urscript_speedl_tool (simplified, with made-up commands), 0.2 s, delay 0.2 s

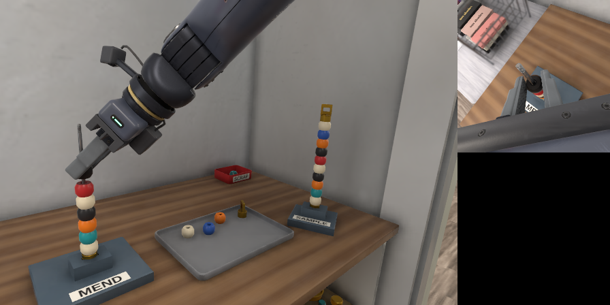R -203 127 400, -71 70 3, 4 0 100, 24. Base. Camera 314, 1 24 97, 100 -4 0

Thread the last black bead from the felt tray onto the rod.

speedl(in_tool([-0.001, 0.000, 0.001, 0.00, 0.00, 0.00]), a=5)
rq_move(218)
set_base([0.000, 0.000, 0.00])
